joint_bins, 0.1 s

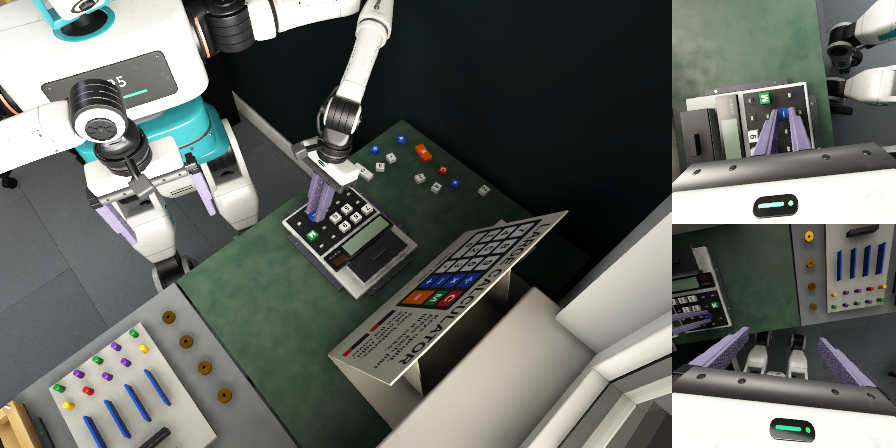R joints 111 12 -86 97 -69 96 -93, 373 8 254, 0 0 -100, 0 -100 0, 128. L joints 93 88 -109 129 -89 60 -34, 335 281 49, 10 -33 -94, -95 -30 0, 18. Torso joints 292. Base. Camera 874 121 905, -49 19 -85, 41 91 -3

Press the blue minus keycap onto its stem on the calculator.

128 128 128 128 128 128 128 255 126 127 127 127 126 126 128 0 128 128 128 128
